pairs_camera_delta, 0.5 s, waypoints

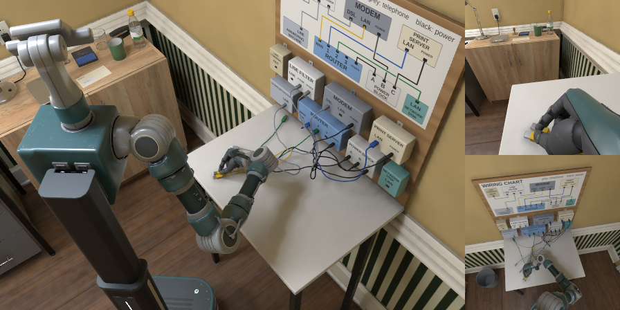R -39 57 1542, -57 62 54, -21 -74 64, 0, tips 15 42 123, 17 54 126, 6 44 68, -10 41 61, -21 41 55. Base. Camera 1248, -8 -64 -76

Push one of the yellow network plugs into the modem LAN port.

position x=-7 y=+14 z=+13 rotation rx=-0.4 ry=+0.5 rz=+0.3 thumb thumb_x=+0 thumb_y=+3 thumb_z=-1 index index_x=+0 index_y=-4 index_z=-1 middle middle_x=+0 middle_y=+0 middle_z=+0 ring ring_x=+0 ring_y=+0 ring_z=+0 little little_x=+1 little_y=-1 little_z=+1 | base forward=+0 left=+0 turn_left=+0.1
